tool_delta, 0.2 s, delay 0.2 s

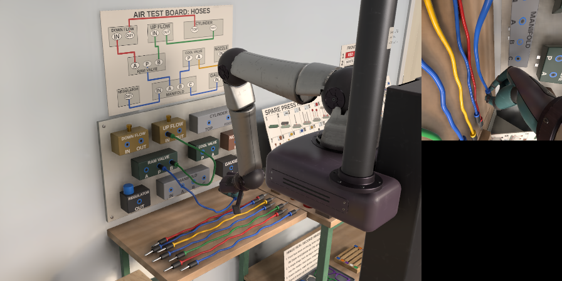R 90 718 1358, 34 71 62, -88 0 48, 3, tips 15 34 124, 16 59 125, 7 45 63, -10 42 56, -22 42 52. Base. Camera 1604, 0 35 94, 100 0 0

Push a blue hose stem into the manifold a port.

R502501493497500498497t501510497i501490497m500500500r500501499l500500500 B500500500
